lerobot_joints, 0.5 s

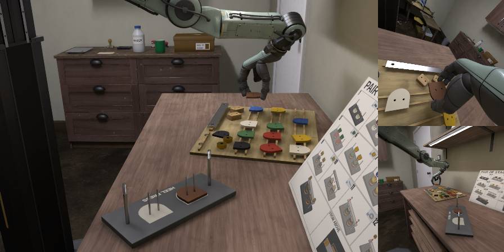R joints -24 56 30 32 -105 -119, 603 335 102, 0 0 -100, -83 56 0, 55, tips 20 18 149, 31 92 150, 8 93 149, -14 51 68. Torso joints 695. Base. Camera 737 -924 452, -27 90 -35, 96 28 -2
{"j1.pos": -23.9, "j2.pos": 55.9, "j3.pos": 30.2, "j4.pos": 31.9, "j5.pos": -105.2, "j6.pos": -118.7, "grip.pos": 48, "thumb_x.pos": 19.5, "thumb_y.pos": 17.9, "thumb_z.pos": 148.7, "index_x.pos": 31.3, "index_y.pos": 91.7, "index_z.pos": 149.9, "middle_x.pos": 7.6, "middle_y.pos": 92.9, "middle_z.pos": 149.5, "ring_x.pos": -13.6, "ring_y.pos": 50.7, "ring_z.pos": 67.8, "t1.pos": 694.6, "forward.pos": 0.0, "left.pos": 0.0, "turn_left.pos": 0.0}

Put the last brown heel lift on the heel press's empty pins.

{"j1.pos": -23.9, "j2.pos": 56.6, "j3.pos": 27.8, "j4.pos": 31.7, "j5.pos": -103.7, "j6.pos": -119.7, "grip.pos": 35, "thumb_x.pos": 19.7, "thumb_y.pos": 27.9, "thumb_z.pos": 147.7, "index_x.pos": 30.7, "index_y.pos": 87.7, "index_z.pos": 149.9, "middle_x.pos": 7.8, "middle_y.pos": 87.3, "middle_z.pos": 148.9, "ring_x.pos": -13.5, "ring_y.pos": 50.3, "ring_z.pos": 68.5, "t1.pos": 748.6, "forward.pos": 0.0, "left.pos": 0.0, "turn_left.pos": 0.0}
